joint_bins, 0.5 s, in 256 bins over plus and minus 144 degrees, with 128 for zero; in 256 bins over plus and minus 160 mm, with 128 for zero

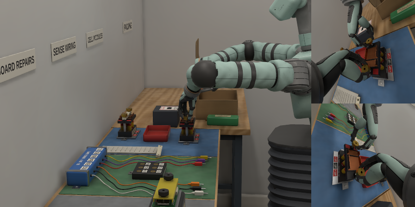R joints 95 49 -81 96 100 -52 23, 544 -14 105, 0 -2 -100, 48 88 -1, 18, tips 13 25 104, 20 57 105, 5 56 104. L joints 92 62 -80 116 79 -62 67, 515 90 105, -1 0 -100, -82 57 1, 18, tips 12 -25 104, 20 -55 105, 5 -56 104. Torso joints 189. Base. Camera -158 1972 588, 39 -90 -21, -92 -39 -2

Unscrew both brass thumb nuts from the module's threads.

125 114 140 100 166 90 74 59 128 123 129 128 132 129 128 130 129 139 115 119 125 142 90 197 54 127 136 130 129 124 129 128 123 130 128 128 128 128
